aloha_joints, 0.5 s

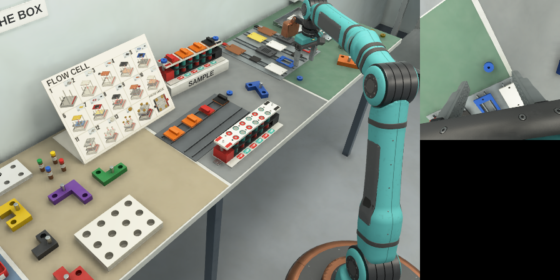R joints 20 19 79 1 82 -22, 802 -269 102, 0 1 -100, -3 100 1, 74. Camera -273 859 1030, 62 -39 -68, -51 -86 3
[0.350, 0.333, 1.387, 0.009, 1.423, -0.386, 0.67]

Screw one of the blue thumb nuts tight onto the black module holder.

[0.355, 0.345, 1.439, 0.006, 1.354, -0.392, 0.67]
